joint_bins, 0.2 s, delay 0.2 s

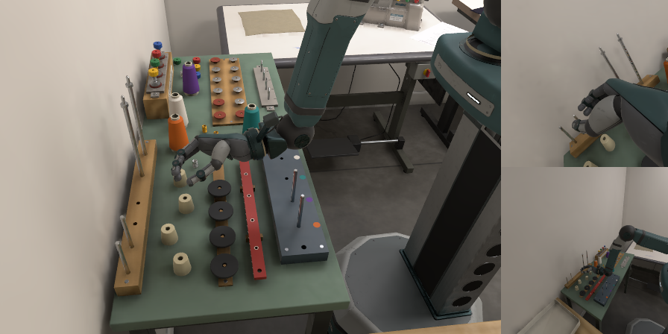R joints -9 63 105 -68 83, 711 134 1008, 68 71 -21, 72 -69 -1, 20, tips 15 29 124, 21 64 125, 4 65 125. Torso joints 772. Base. Camera 669 683 1513, -11 -74 -67, -99 14 0

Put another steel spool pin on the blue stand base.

127 150 91 143 128 55 128 128 128 128 128 128 128 128 128 128 128 128 128
